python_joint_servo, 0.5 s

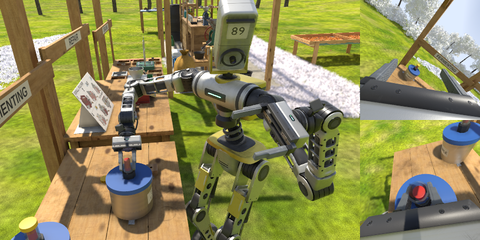R joints 71 52 -84 110 -104 35 0, 495 -77 207, 42 65 -64, 84 -54 1, 37. L joints 19 50 46 120 -92 78 17, 405 399 519, 92 -39 -7, -33 -84 42, 110. Torso joints 433. Base. Camera 865 740 828, -55 -71 -44, -78 62 -3
right.servo_j([1.243, 0.904, -1.460, 1.911, -1.819, 0.618, 0.003])
right.gripper.move(0.037)
left.servo_j([0.334, 0.877, 0.807, 2.101, -1.612, 1.364, 0.304])
left.gripper.move(0.110)
torso.move(0.433)
base.move(0.000, 0.000, 0.000)

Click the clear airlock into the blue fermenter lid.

right.servo_j([1.214, 0.874, -1.474, 1.872, -1.834, 0.595, -0.008])
right.gripper.move(0.000)
left.servo_j([0.338, 0.881, 0.793, 2.090, -1.615, 1.357, 0.301])
torso.move(0.431)
